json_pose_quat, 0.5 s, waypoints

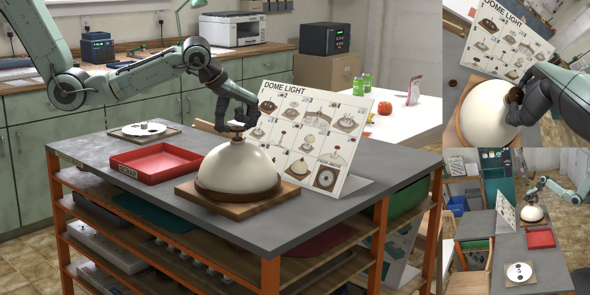R 653 -157 189, 0 0 -100, 100 8 0, 24, tips 22 27 128, 22 86 130, 8 53 77, -13 50 70. Base. Camera 147 -1456 606, 32 90 -31, 94 -33 -1
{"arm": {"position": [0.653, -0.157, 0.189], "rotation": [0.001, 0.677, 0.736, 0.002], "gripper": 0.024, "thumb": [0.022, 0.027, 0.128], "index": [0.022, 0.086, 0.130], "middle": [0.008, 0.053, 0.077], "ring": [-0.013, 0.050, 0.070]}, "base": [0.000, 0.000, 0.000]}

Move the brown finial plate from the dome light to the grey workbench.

{"arm": {"position": [0.612, -0.075, 0.209], "rotation": [0.000, 0.677, 0.736, 0.001], "gripper": 0.009, "thumb": [0.023, 0.039, 0.125], "index": [0.024, 0.075, 0.126], "middle": [0.008, 0.054, 0.076], "ring": [-0.014, 0.051, 0.068]}}
